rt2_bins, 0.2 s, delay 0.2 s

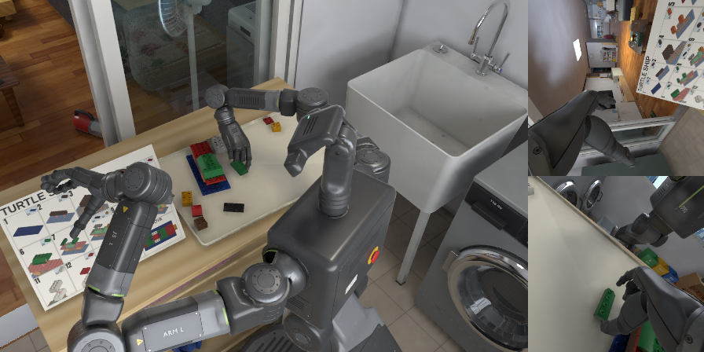R 484 -267 50, 0 0 -100, -95 30 0, 51, tips 15 2 124, 15 92 125, 6 44 74, -10 40 66, -21 39 59. L 425 371 412, 37 69 -63, -92 36 -15, 96, tips 15 12 123, 21 -106 124, 4 -106 125, -13 -107 122, -28 -104 102. Base. Camera -268 670 1201, 40 -57 -72, -80 -60 4

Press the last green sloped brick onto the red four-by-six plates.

0 128 128 121 128 128 128 119 128 128 128 128 128 128 128 128 128 128 128 128 128 128 128 128 128 128 128 128 128 0 128 128 128 128 128 128 128 128 128 128 128 128 128 128 128 128 128 128
